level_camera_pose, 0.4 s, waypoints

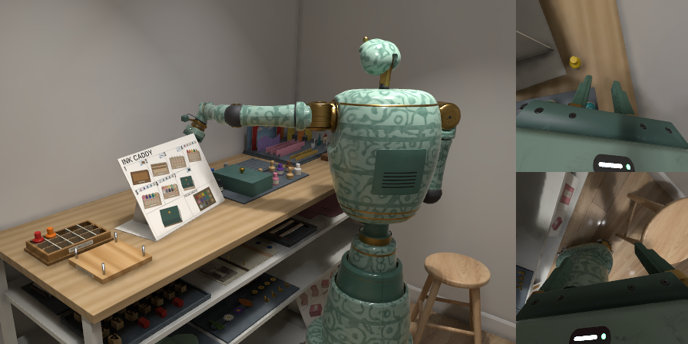R 654 882 2035, 0 100 0, 99 0 11, 110. L -316 586 1959, -49 83 -27, -49 0 87, 36. Base. Camera 1573, 1 32 95, 100 -2 0
R663721759500600500599500511110 L421646740451583473451500587036 B500500500

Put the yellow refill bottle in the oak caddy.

L418664716458575449422500563036
